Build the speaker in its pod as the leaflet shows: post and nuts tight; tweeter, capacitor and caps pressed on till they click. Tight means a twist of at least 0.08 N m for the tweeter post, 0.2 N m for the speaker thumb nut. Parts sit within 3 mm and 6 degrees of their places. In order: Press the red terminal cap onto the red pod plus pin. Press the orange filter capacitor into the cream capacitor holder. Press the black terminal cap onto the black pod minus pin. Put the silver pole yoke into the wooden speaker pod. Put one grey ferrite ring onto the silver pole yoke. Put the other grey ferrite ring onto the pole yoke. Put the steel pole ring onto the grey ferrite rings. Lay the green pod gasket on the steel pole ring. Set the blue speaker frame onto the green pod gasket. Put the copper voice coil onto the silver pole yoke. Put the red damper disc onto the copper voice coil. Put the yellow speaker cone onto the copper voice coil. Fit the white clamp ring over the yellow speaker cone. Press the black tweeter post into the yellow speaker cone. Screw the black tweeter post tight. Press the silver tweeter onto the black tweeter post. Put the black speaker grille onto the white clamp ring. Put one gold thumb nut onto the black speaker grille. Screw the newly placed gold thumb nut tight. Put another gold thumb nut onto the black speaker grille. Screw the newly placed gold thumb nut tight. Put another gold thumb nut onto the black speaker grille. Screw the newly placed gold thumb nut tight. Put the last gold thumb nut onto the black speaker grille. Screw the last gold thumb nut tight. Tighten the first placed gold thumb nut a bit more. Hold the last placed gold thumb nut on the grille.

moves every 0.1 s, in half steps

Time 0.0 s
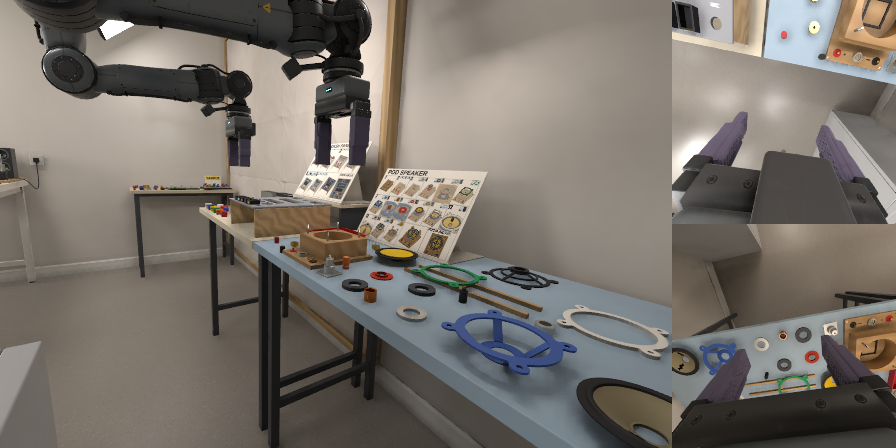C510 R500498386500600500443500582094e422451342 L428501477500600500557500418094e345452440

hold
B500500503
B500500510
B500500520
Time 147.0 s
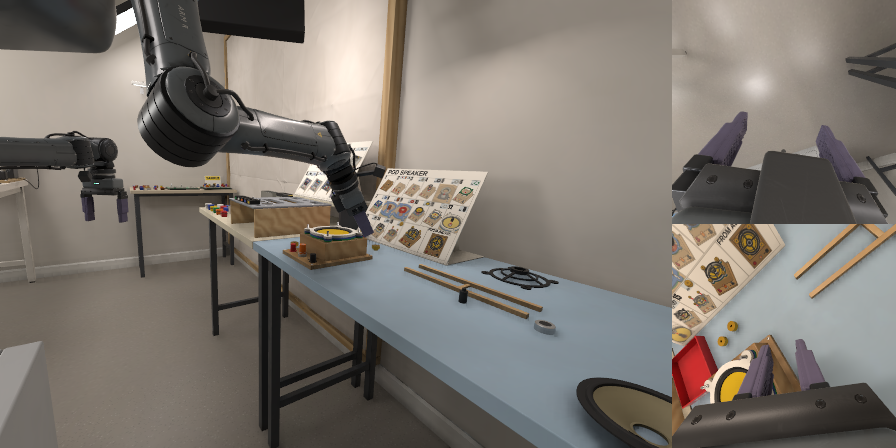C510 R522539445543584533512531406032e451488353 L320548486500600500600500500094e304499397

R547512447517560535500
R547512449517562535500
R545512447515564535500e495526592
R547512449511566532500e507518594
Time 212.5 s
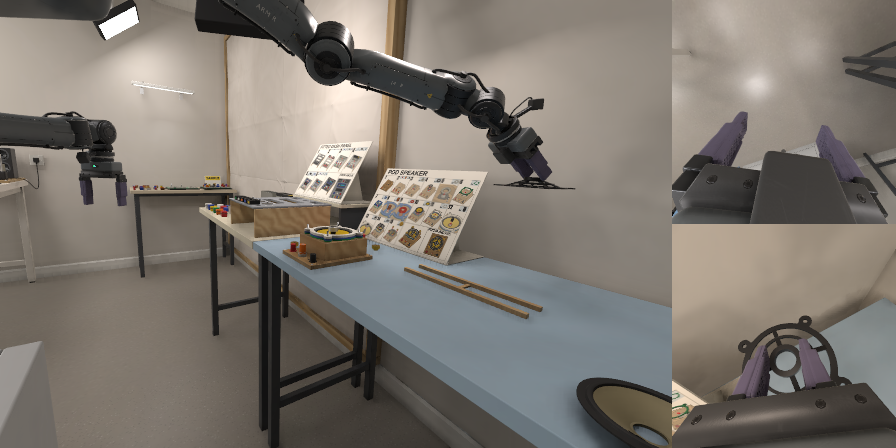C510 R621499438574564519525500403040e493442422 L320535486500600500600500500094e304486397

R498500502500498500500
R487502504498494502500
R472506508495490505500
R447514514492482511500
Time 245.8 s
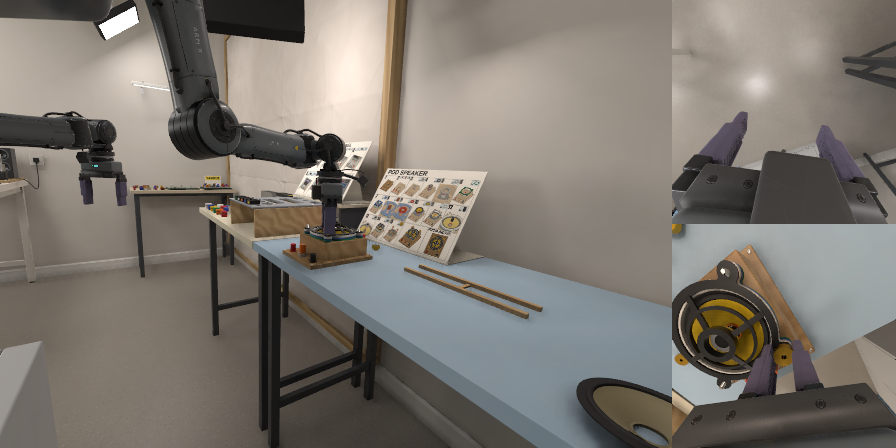C510 R495542451500600500519500402024e440485393 L320535486500600500600500500094e304486397

R502500500500518500500
hold
hold
hold
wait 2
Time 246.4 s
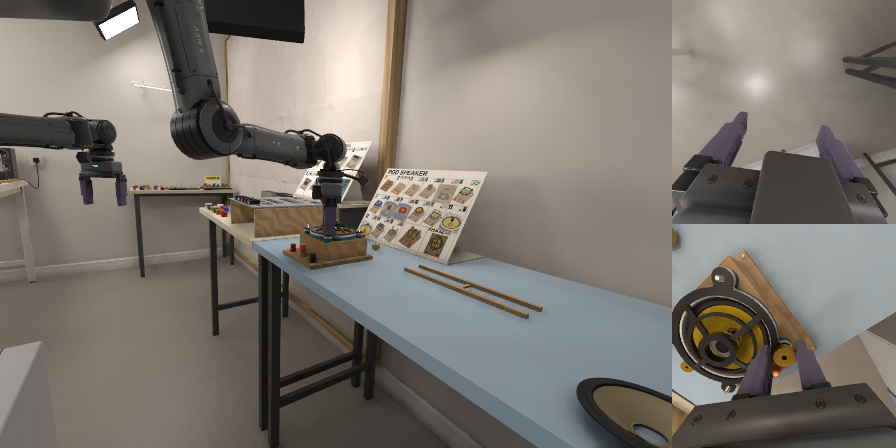C510 R495542451500600500514500401033e441485393 L320535486500600500600500500094e304486397

R500500500500454500500
R500500500500408500500
R498500500500396500500
R500500500500394500500
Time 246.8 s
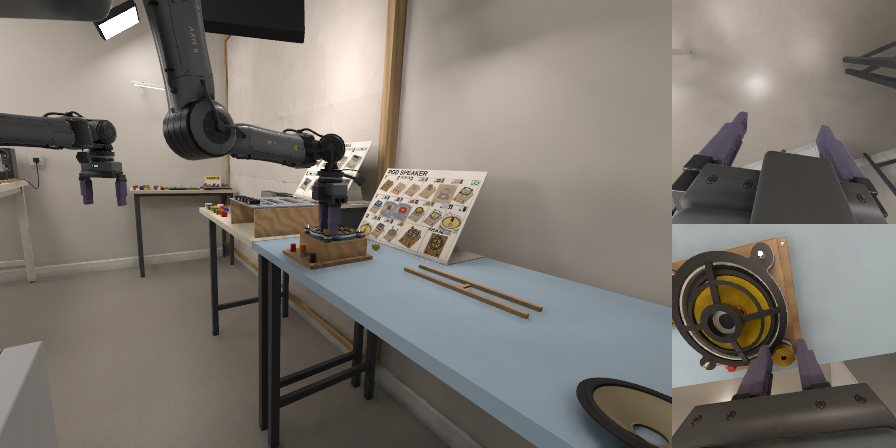C510 R495542451500600500564500423033e437486391 L320535486500600500600500500094e304486397

R500500500500394500500
R500500500500394500500
R500500500502394500500
R500500500502394500500
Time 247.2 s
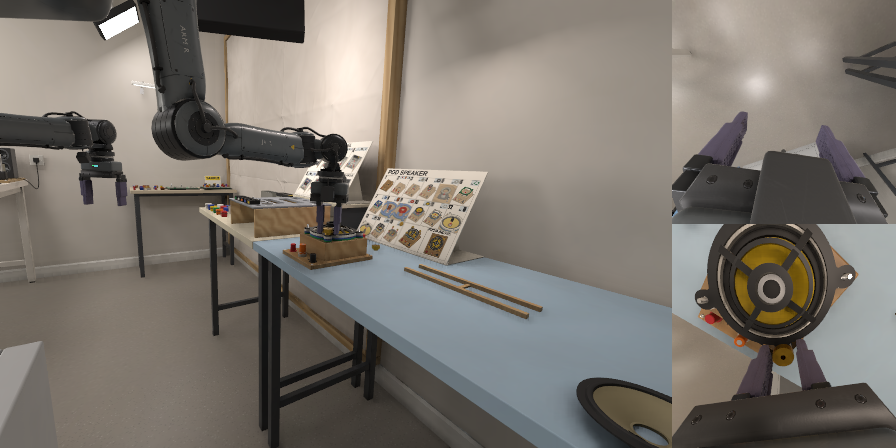C510 R495542451500600499599500486033e433486390 L320535486500600500600500500094e304486397

R500500500500394500500
R500500500500394500500
R500500500502396500500
R498500500502396500500
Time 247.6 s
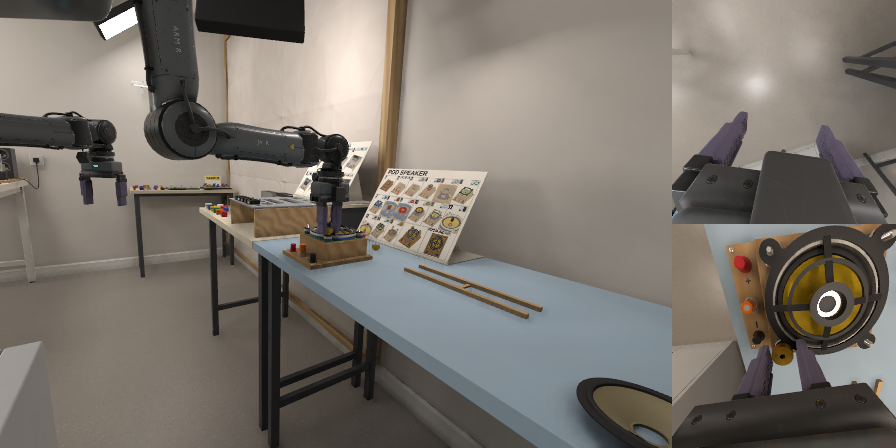C510 R495542451500600500571500570033e430487390 L320535486500600500600500500094e304486397

R500500500500394500500
R500500500500394500500
R500500500500394500500
R500500500500394500500
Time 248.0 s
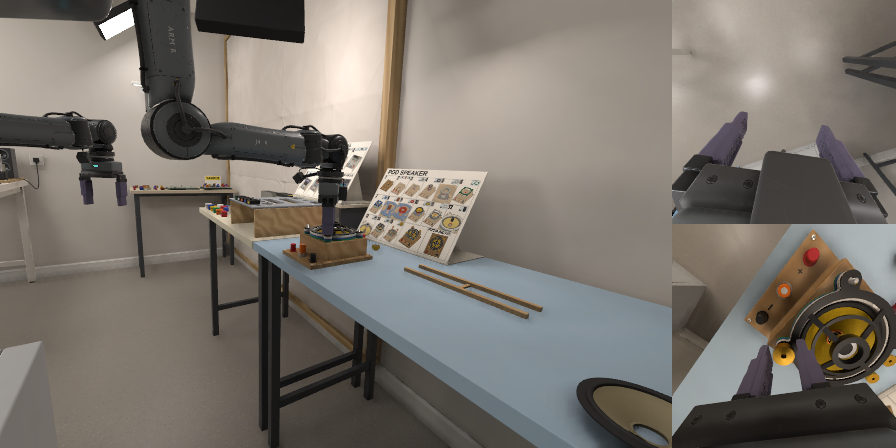C510 R495542451500600500496500600033e428487390 L320535486500600500600500500094e304486397

R500500500500394500500
R500500500500394500500
R500500500500396500500
R500500500500396502500
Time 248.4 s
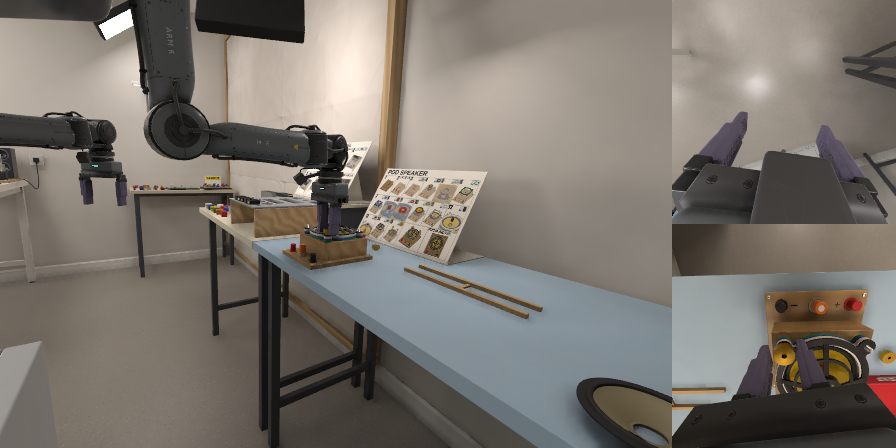C510 R495542451501600500431500572033e427487392 L320535486500600500600500500094e304486397

R500500502500394502500e506498527
R500500500500394500500
R500498500500394500500
R500500500500394500500
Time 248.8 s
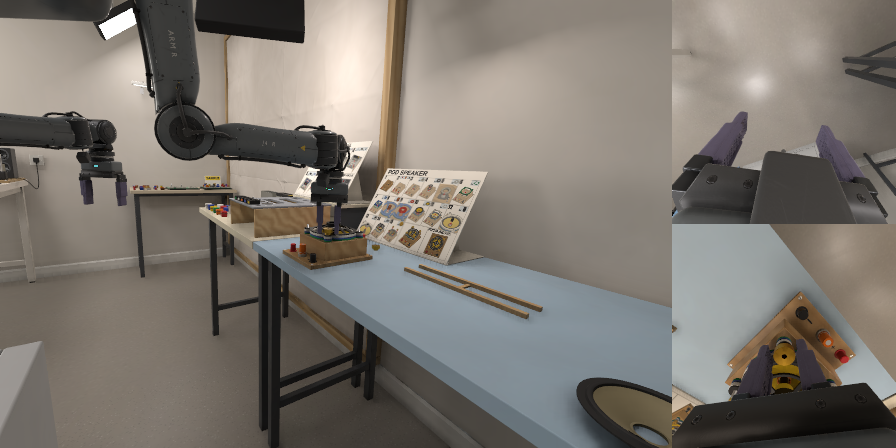C510 R495542451500600500401500488033e429486397 L320535486500600500600500500094e304486397

R502500502502394500500
R502500500500400500467
R500500500500430500500
R498500498500462500500
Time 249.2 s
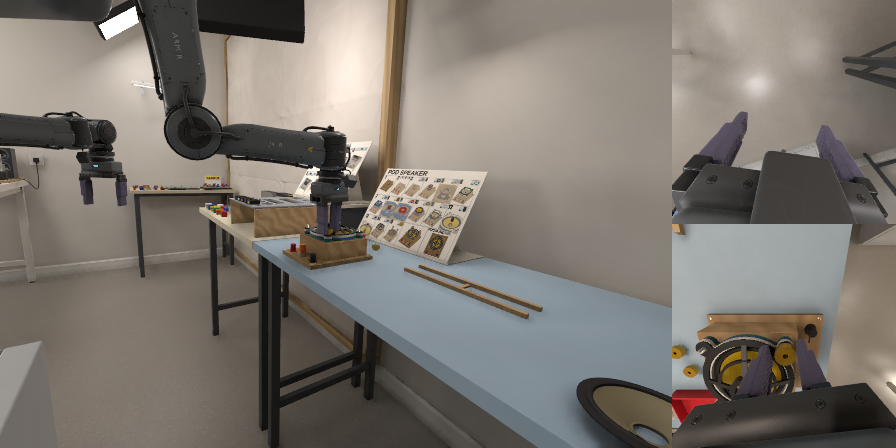C510 R495542451500600500433501426033e431486401 L320535486500600500600500500094e304486397

R498500500500482500500
hold
hold
hold
hold
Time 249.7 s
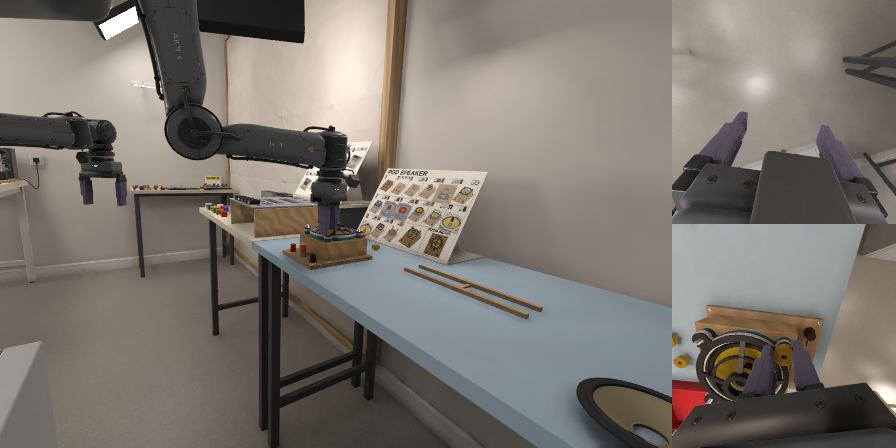C510 R495542451500600500439500421025e431486401 L320535486500600500600500500094e304486397

R500500502500546502500
R500500502500592502500
R502500502500608500500
R502500502500608500500
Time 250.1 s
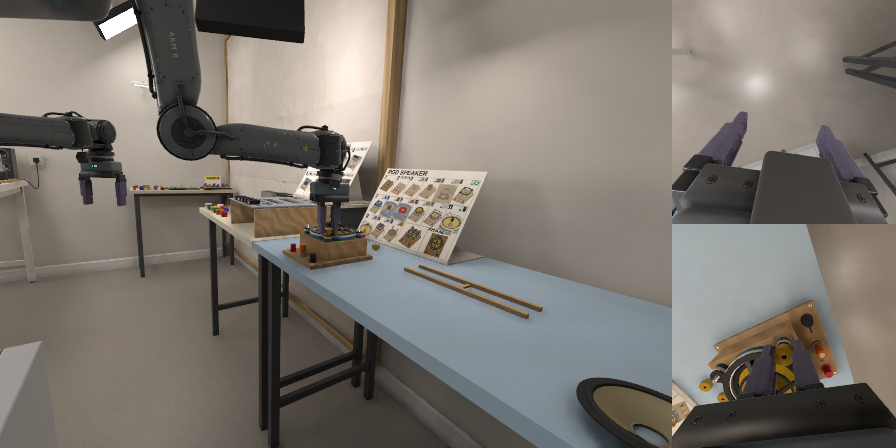C510 R495542451500600500403500475025e429486398 L320535486500600500600500500094e304486397

R502500502500608500500
R502500502500608500500
R502500502500606500500
R502500502500606500500
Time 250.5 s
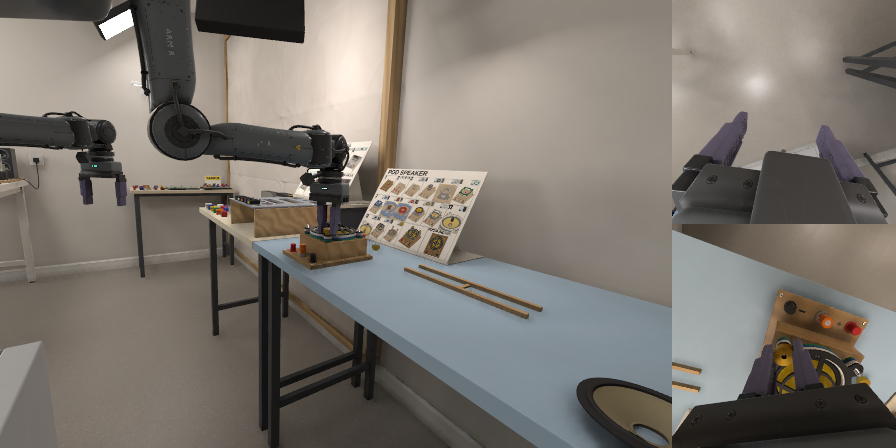C510 R495542451500600500416500554025e427486394 L320535486500600500600500500094e304486397

R502500502500608500500
R502500502500608500500
R502500502500608500500
R502500502500608500500
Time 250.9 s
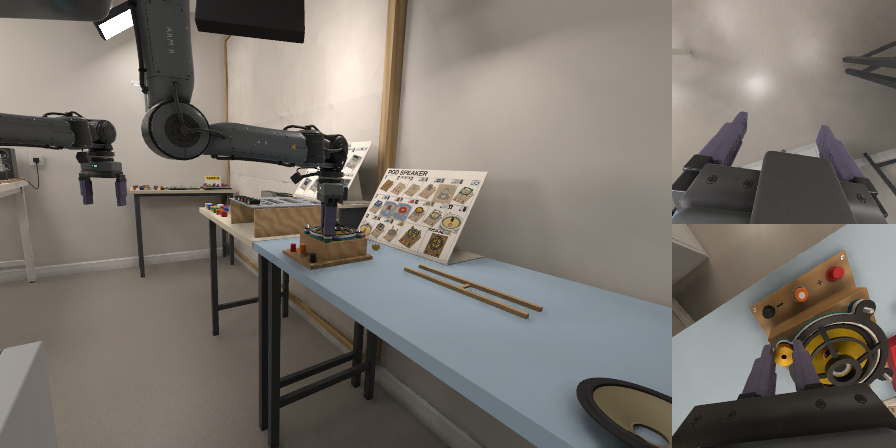C510 R495542451500600500473500596025e427487391 L320535486500600500600500500094e304486397

R504500501500608498500
R504500501500608498500
R504500501500608500500
R502500500500606500500
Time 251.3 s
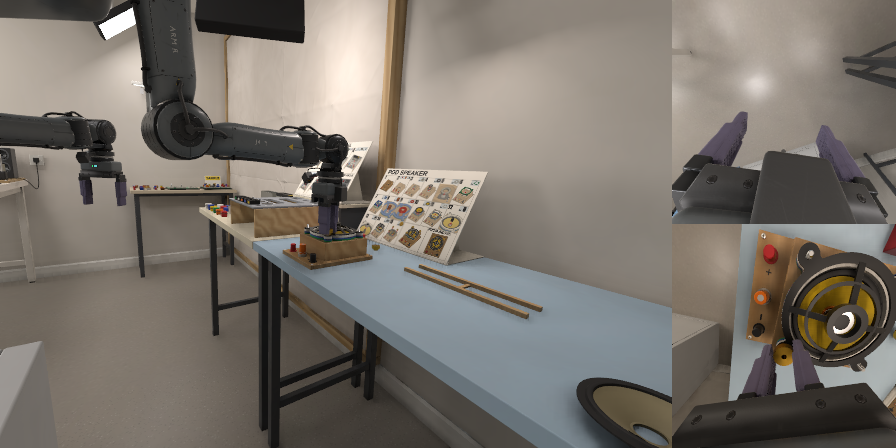C510 R495542451500600500561500580025e429487390 L320535486500600500600500500094e304486397

R502500500500606500500
R502500500498608500500e510498500
R502500500498608500500
R502500500500606500500
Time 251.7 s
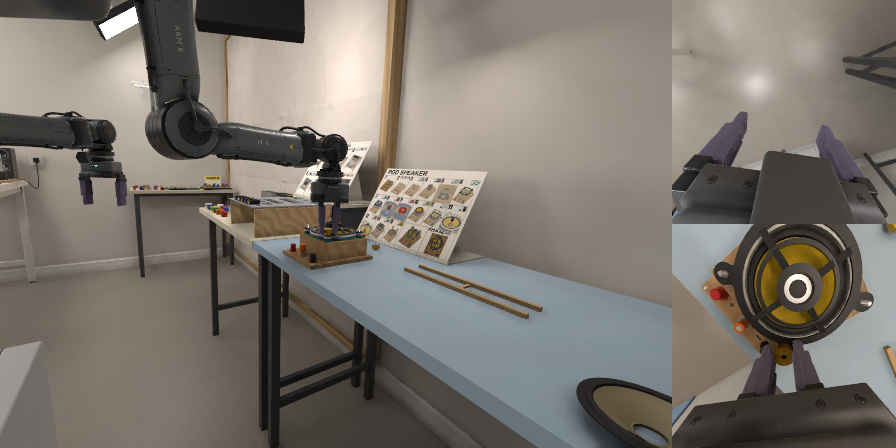C510 R495542451500600500600500509025e431486390 L320535486500600500600500500094e304486397

R502500500500606500500
R502500500500606500500
R502500500500606500500
R502500500500606500500
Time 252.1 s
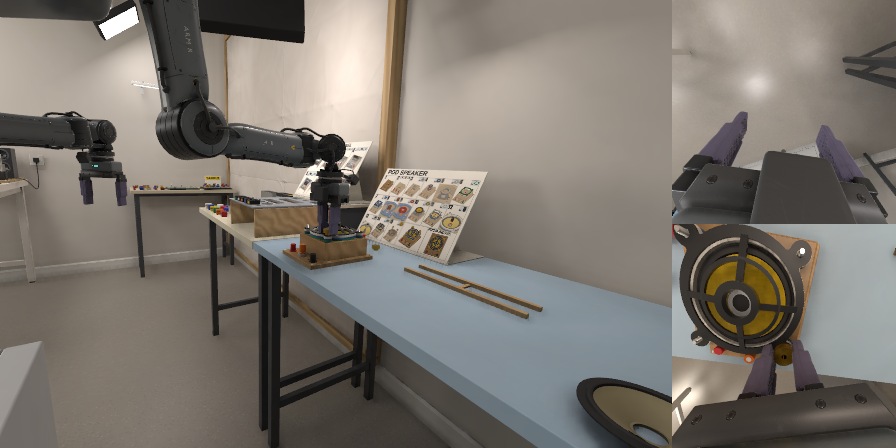C510 R495542451500600500581500441025e435486391 L320535486500600500600500500094e304486397

R502500500500606500500
R502500500500602500500
R502500500500572500500
R502500500500540500500
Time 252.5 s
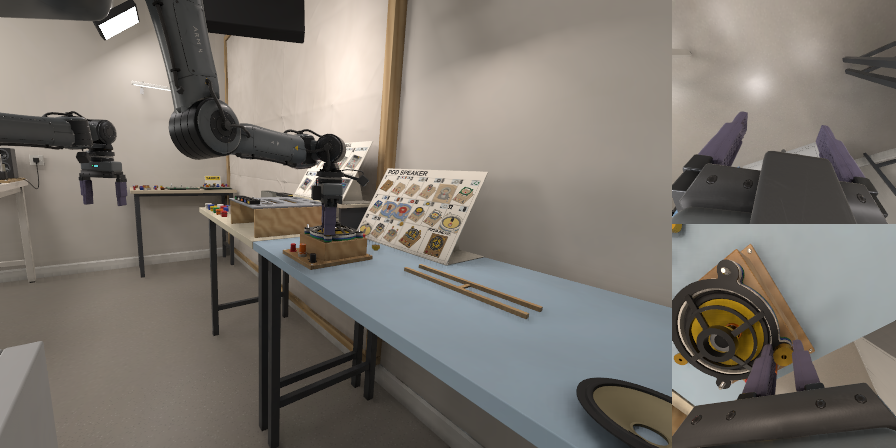C510 R495542451500600500520500402025e440485393 L320535486500600500600500500094e304486397

R502500500500518500500
hold
hold
R502500500500500500510
R502500500500500500508
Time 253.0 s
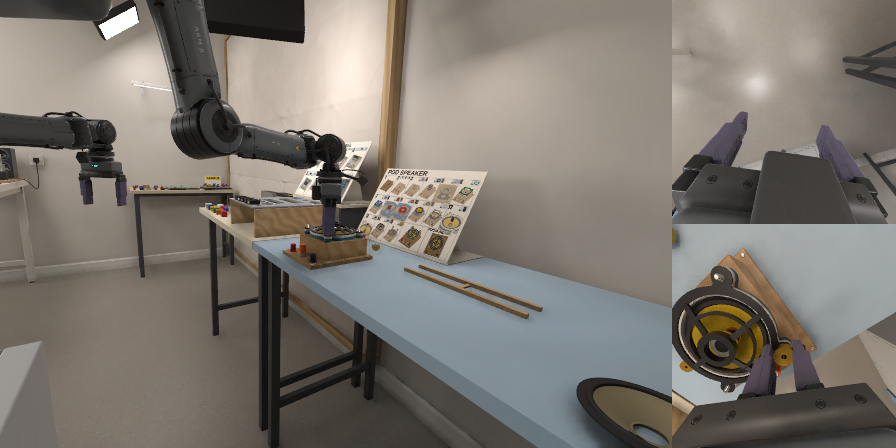C510 R495542451500600500514500401025e441485393 L320535486500600500600500500094e304486397

hold
hold
R500498500
R498488500
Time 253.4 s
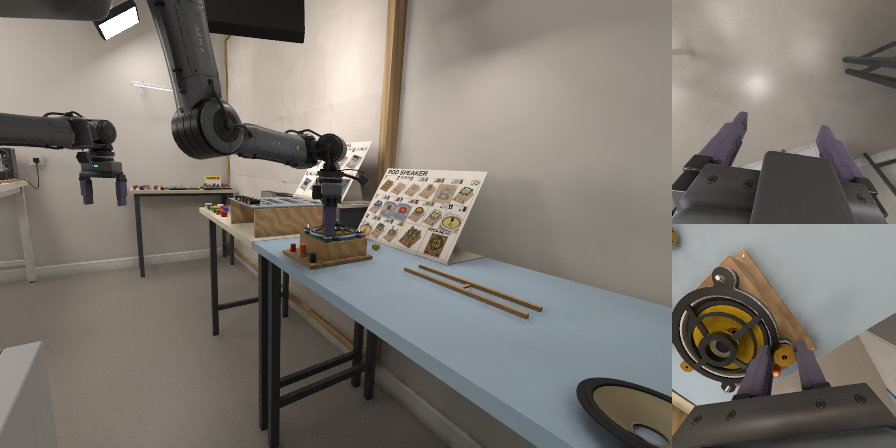C510 R495542451500600500515500401033e441485393 L320535486500600500600500500094e304486397

R500474500500498500509
R502460502500494500500
R499454506500488500500
R496464513500472500500
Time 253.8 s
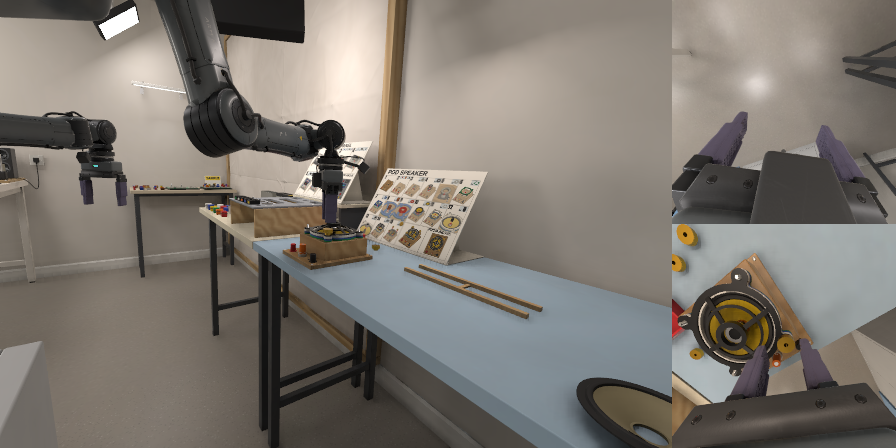C510 R495533452501600500522500403042e449483387 L320535486500600500600500500094e304486397

R491478521500452502500
R487492530500434502500
R488500537500422500500
R486504538500416500500
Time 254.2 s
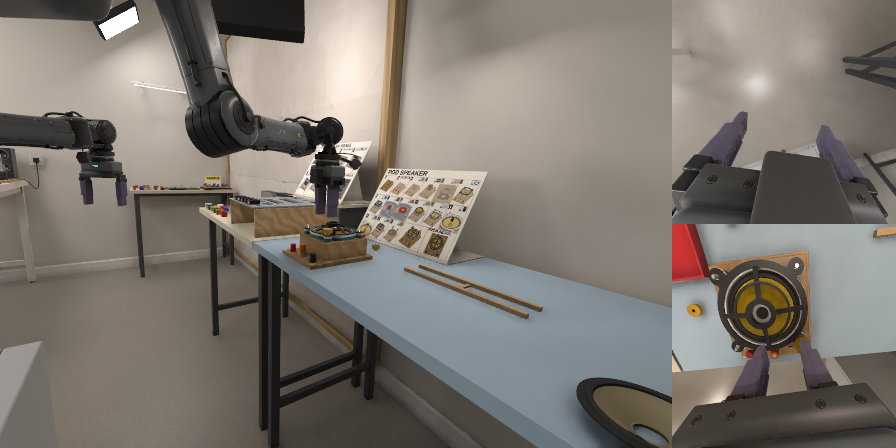C510 R492532459500600500569500428042e449483389 L320535486500600500600500500094e304486397

R486506538500414500500
R488506538500416500500
R488504538502416500500
R488504538502416500500
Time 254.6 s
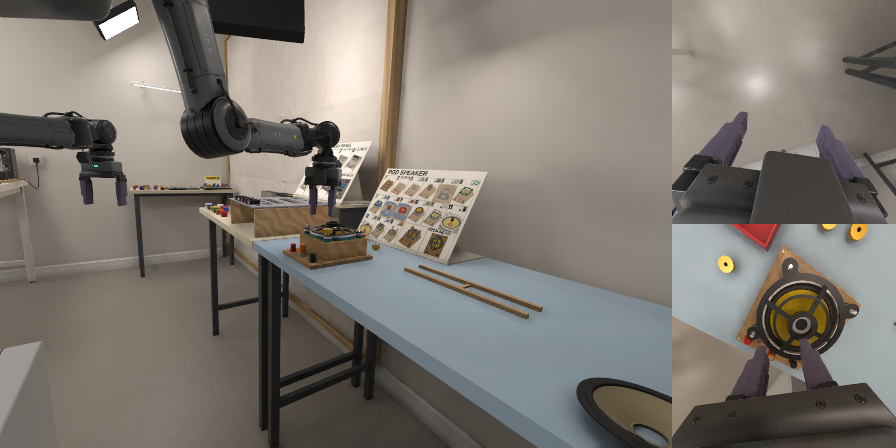C510 R489533467500600500599500486042e444484395 L320535486500600500600500500094e304486397

R486506538500416500500
R486504538500416500500
R488504538502416500500
R488506538502416500500
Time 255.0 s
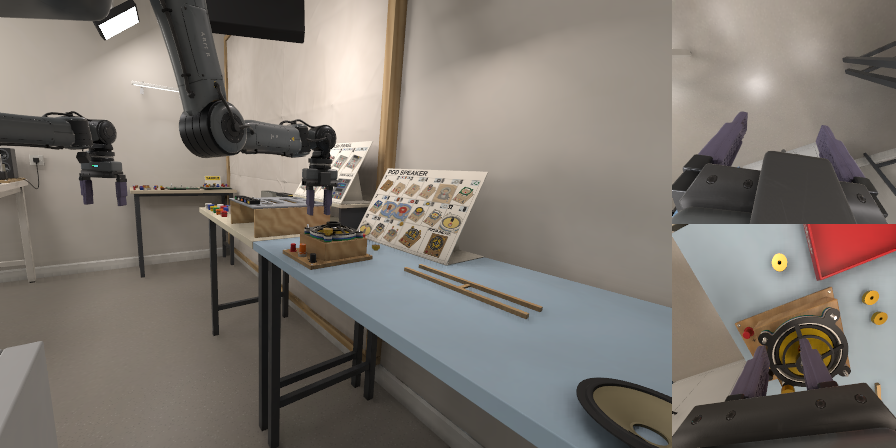C510 R486534476500600500587500549042e440484401 L320535486500600500600500500094e304486397

R486504538500416500500
R486504538500416500500
R488504538502416500500
R488506538502416500500
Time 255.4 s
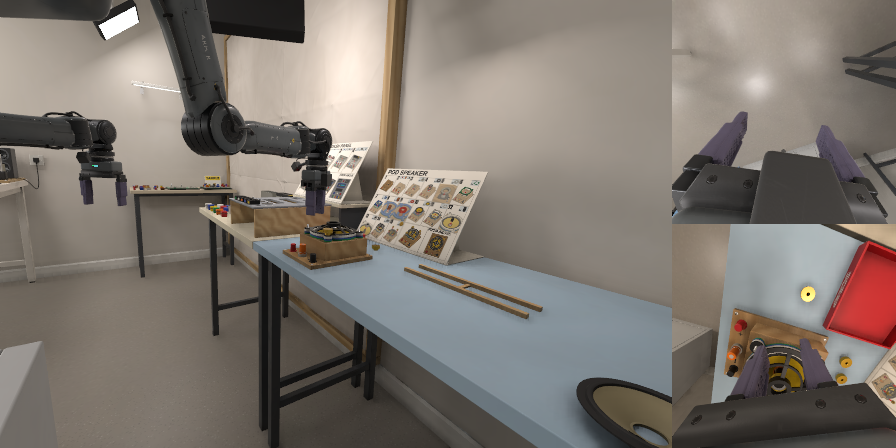C510 R483535485500600500538500592042e439484406 L320535486500600500600500500094e304486397

R488508538500416500500
R488514538500418500500
R488524537500418500500
R486536536502416500500
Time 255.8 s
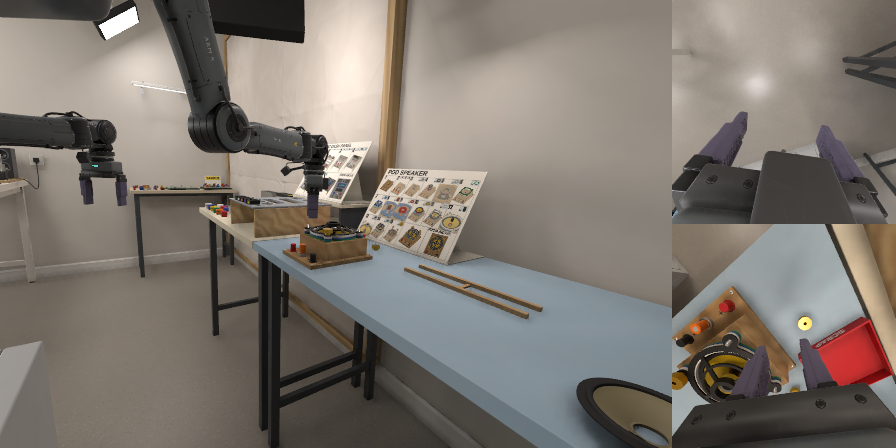C510 R480540493500600500474500597042e439482412 L320535486500600500600500500094e304486397

R486544536502416500500
R488546535500424500500
R491544531500434500500
R492538523502450500500
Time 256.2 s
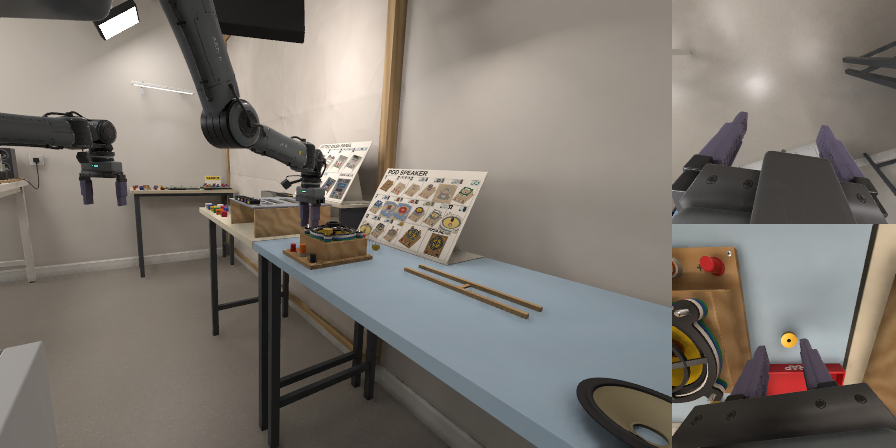C510 R478550501500600500427500568042e442479419 L320535486500600500600500500094e304486397

R493530515502466500500
R497524508500482500500e516492511
R501516504e513496506
Re504500501
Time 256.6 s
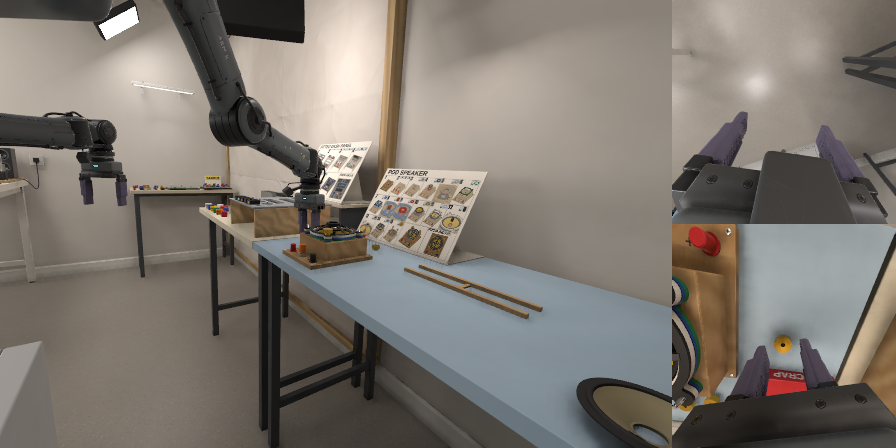C510 R477554502500600500419500559042e446478421 L320535486500600500600500500094e304486397

R498502498
hold
hold
R502510500
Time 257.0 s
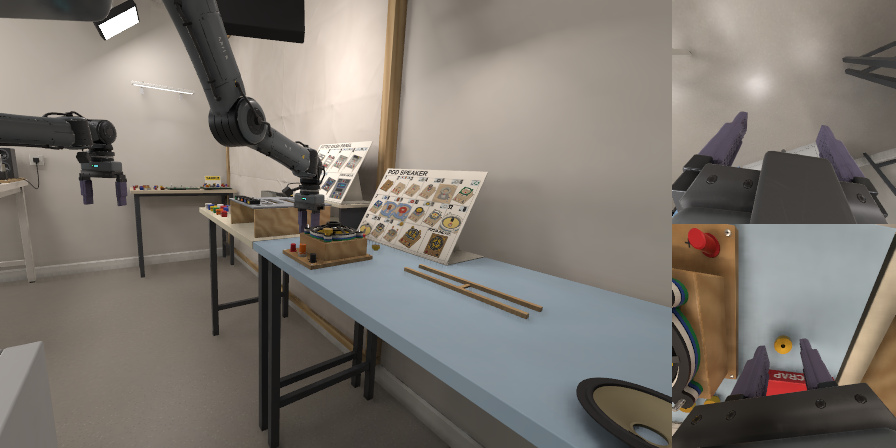C510 R477555502500600500419500559042e445478421 L320535486500600500600500500094e304486397

R504522501
R504528501
R502528500
R502522502
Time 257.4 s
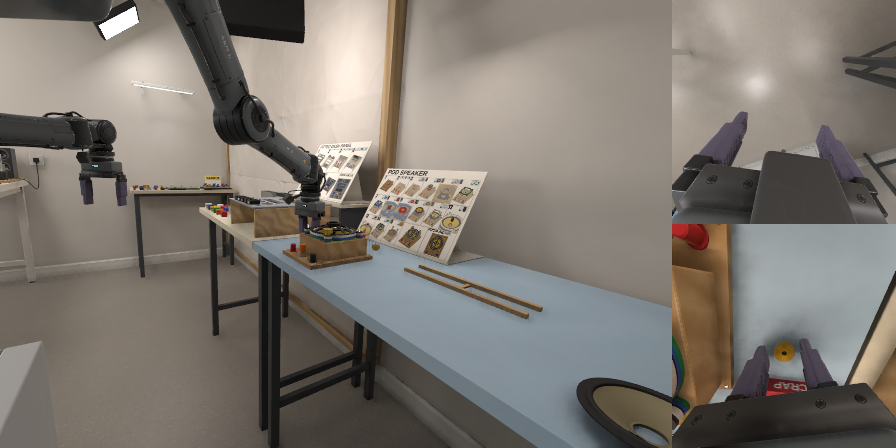C510 R478561502500600500419500559042e447477423 L320535486500600500600500500094e304486397

R500514502
R500506500
hold
R500500498500500500460
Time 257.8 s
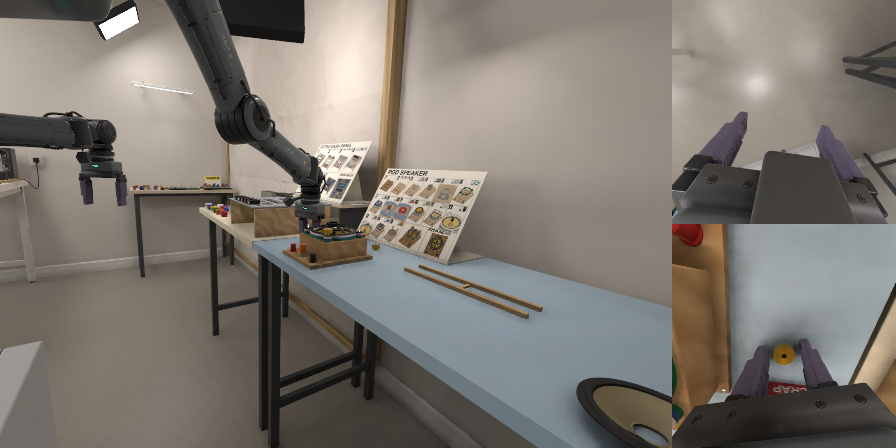C510 R478562502500600500419500559042e448476424 L320535486500600500600500500094e304486397

R500500500500500500460
R500500500500500500460
R500500500500500500462
hold
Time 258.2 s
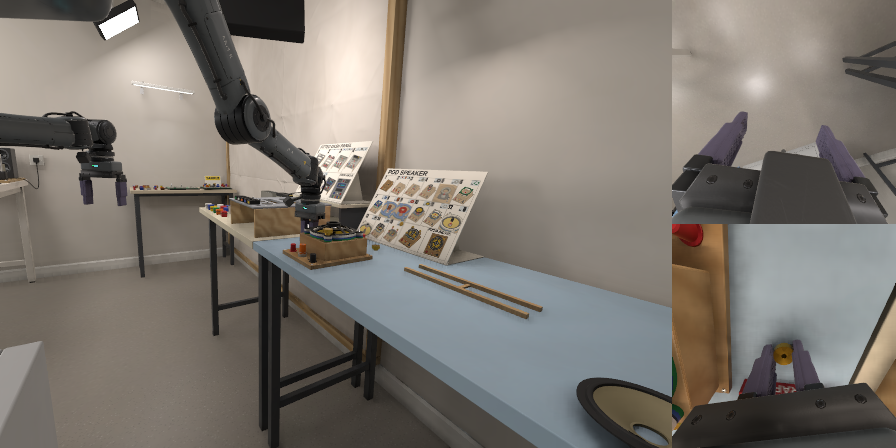C510 R478562502500600500419500559024e447476424 L320535486500600500600500500094e304486397

hold
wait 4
R500486500
R500472500500498500500
R502458498500490500500
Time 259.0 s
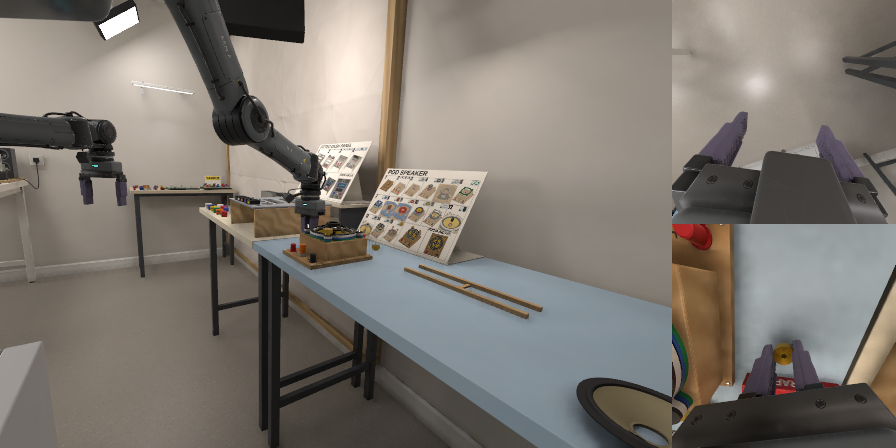C510 R478558502500600500418500558024e447477422 L320535486500600500600500500094e304486397

R507448495500476500500
R516452490500454500500
R524462488500434502500
R529466486500422502500
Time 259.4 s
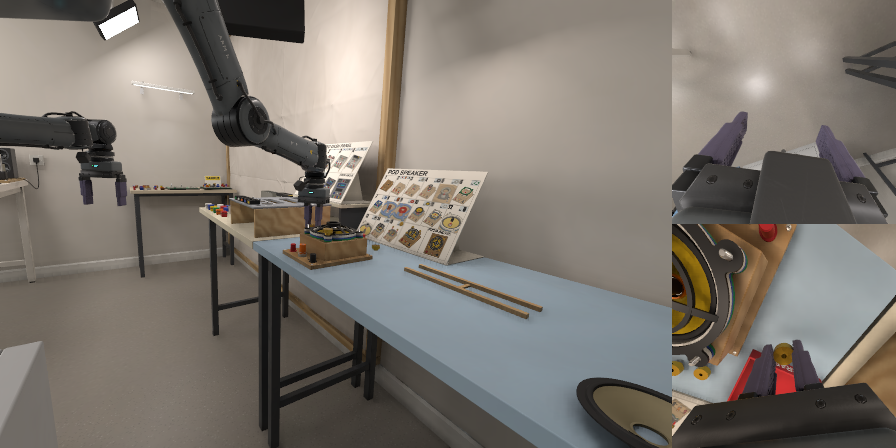C510 R482548500500600501402500521024e448478420 L320535486500600500600500500094e304486397

R529468486500416500500
R527470482500416500500
R527472482500416500500
R529472484500414500500
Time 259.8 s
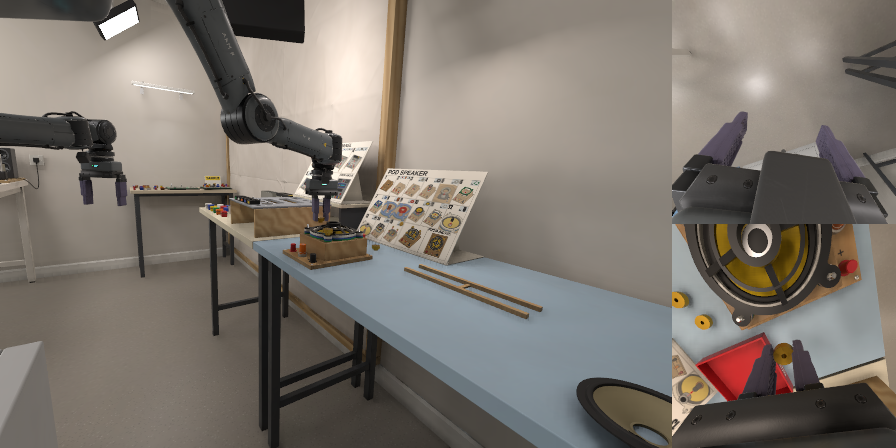C510 R488541496500600501410500456024e452476420 L320535486500600500600500500094e304486397

R529474484500414500500e534480514
R529476484500416500500e532480513
R529478483498414500500e517488509
R527484482498414500500e505494505
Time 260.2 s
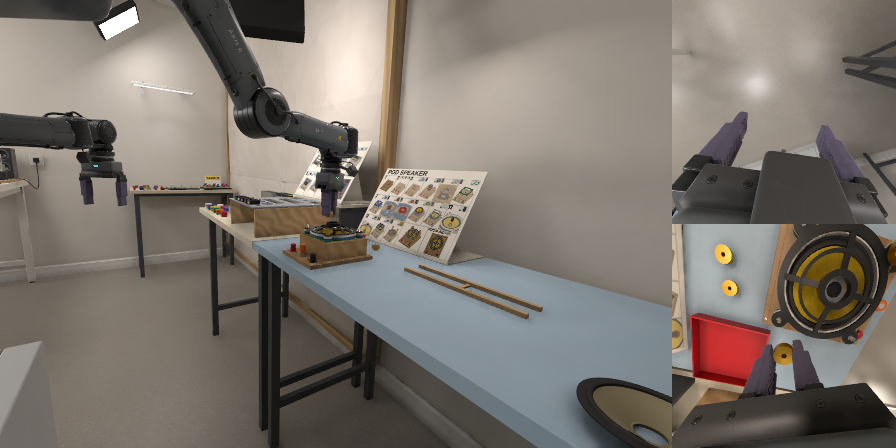C510 R495536492500600500458500409024e458473422 L320535486500600500600500500094e304486397

R525486484500416500500e502498502
R527488486500420500500e500500502
R524490488500428500500e498502500
R518494489500442500500e498502498
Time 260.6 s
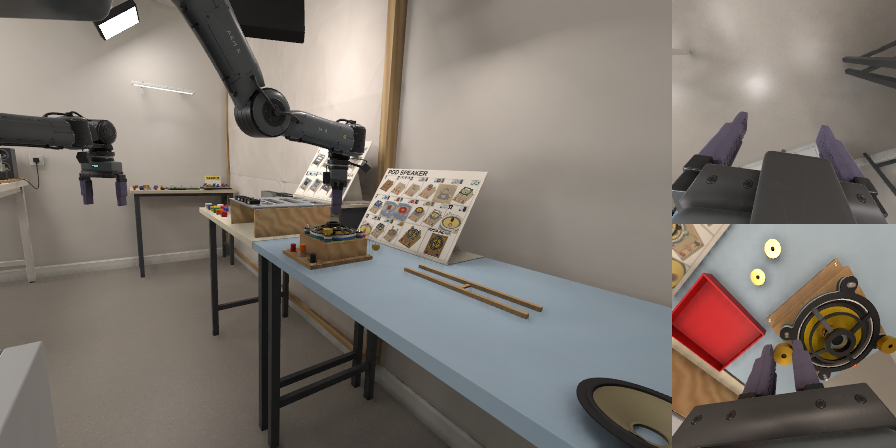C510 R500534490499600500509500400024e458472423 L320535486500600500600500500094e304486397

R514498490500456498500e499502496
R507504495500476498500e503502492
R504510499500490500500
R502512500
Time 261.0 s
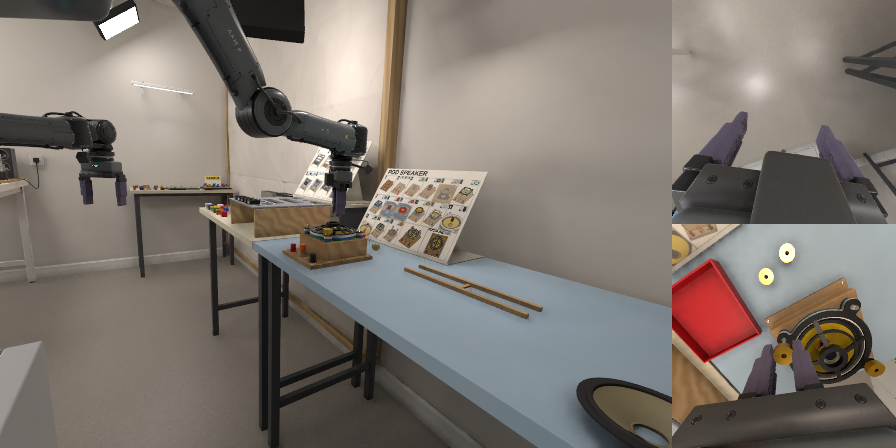C510 R502535488500600500530500405024e459472422 L320535486500600500600500500094e304486397

R500510500
hold
hold
hold
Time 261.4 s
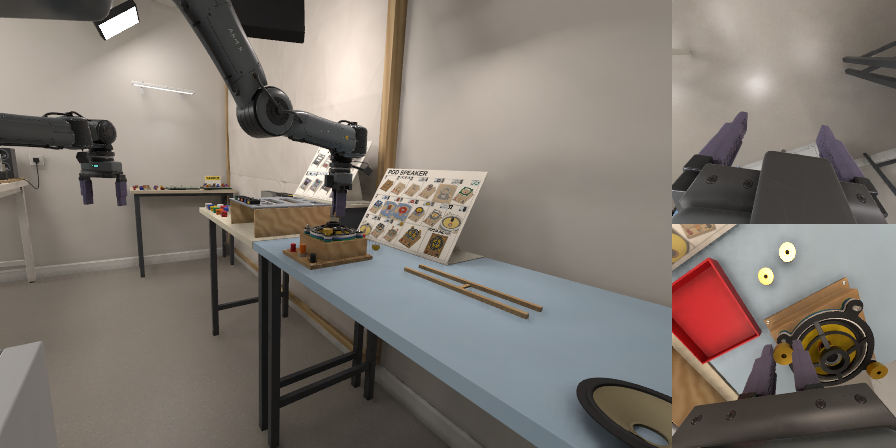C510 R502536488500600500531500405024e460472421 L320535486500600500600500500094e304486397

R500506500
R500512500
R502514498
R502514498500502500500
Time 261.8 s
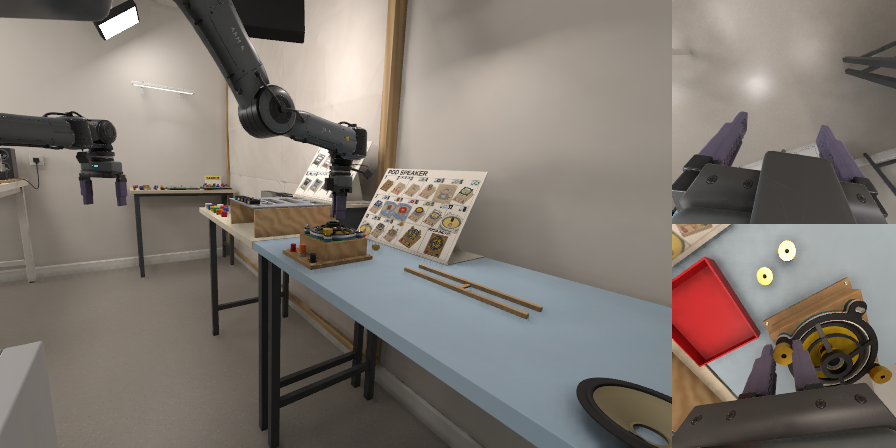C510 R502538488500600500531500405024e461472420 L320535486500600500600500500094e304486397

R500512500502516500500
R500508502502530500500
R500506502500534500500
R500506500500536500500
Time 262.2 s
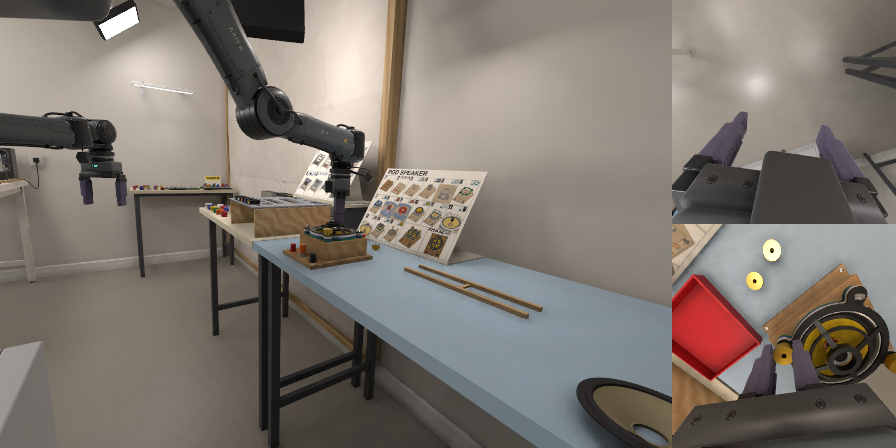C510 R502541488500600501509501400024e460473419 L320535486500600500600500500094e304486397

R500504500500536500500
R500504500500534500500
R500504500500536500500
R500502500500534500500
